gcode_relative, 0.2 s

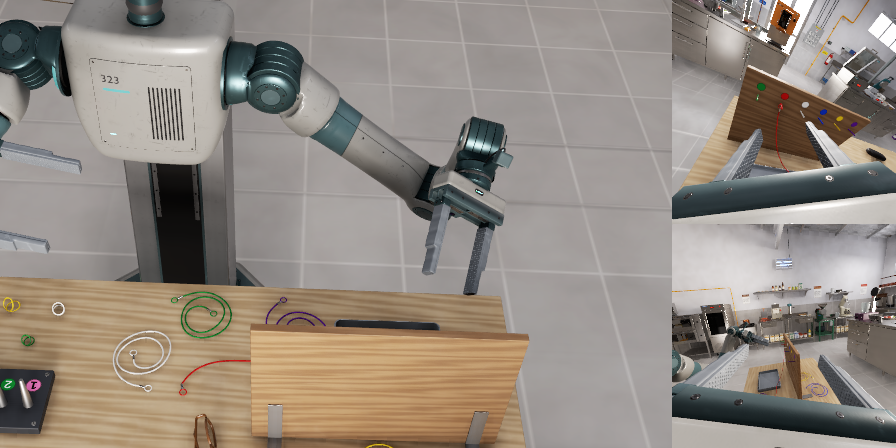R 549 -23 428, 9 99 -7, 97 -11 -24, 128. L 471 577 260, 90 -17 -41, 9 -83 55, 80. Camera 1475 387 1362, -71 0 -71, -6 100 6

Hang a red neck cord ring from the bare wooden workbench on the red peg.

T1 G91 G1 X0.3 Y0.0 Z-0.1
T2 G91 G1 X0.3 Y0.1 Z-0.2
